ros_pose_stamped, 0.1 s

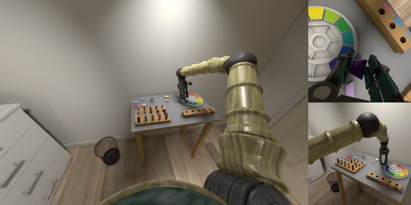R 736 -657 87, -38 -7 -92, -33 94 6, 34. Camera 128 -38 666, 71 -34 -62, -43 -90 0
pose: {position: {x: 0.7359, y: -0.6574, z: 0.0874}, orientation: {x: 0.172, y: -0.965, z: 0.002, w: 0.196}}
gripper: {position: 0.0337}

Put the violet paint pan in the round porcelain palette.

pose: {position: {x: 0.7557, y: -0.6772, z: 0.0880}, orientation: {x: -0.010, y: -0.980, z: -0.041, w: 0.193}}
gripper: {position: 0.0257}
